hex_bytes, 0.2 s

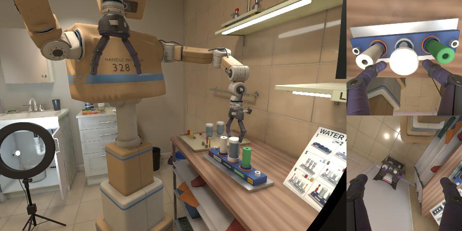R -164 -15 576, 0 100 0, 70 0 71, 126, tips 0 -74 146, 0 74 147. L 297 311 876, 0 100 0, 34 0 -94, 63, tips 0 40 145, 0 -39 146. Base. Camera 1286, 0 22 98, 100 2 0

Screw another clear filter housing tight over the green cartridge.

8008008008008008000008008008008008008007FD7FD7F37FC7FF3A680D800800800800800800800800800
